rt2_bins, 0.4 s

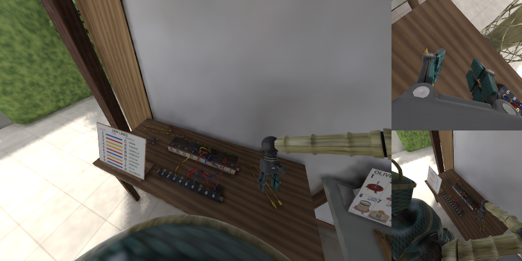R 574 -200 173, -47 -25 -85, -49 87 1, 60. Base. Head 23 42. Camera 127 32 858, 69 29 -66, 39 -92 0

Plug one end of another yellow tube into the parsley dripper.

0 149 73 88 90 191 144 119 128 128 128 128 128
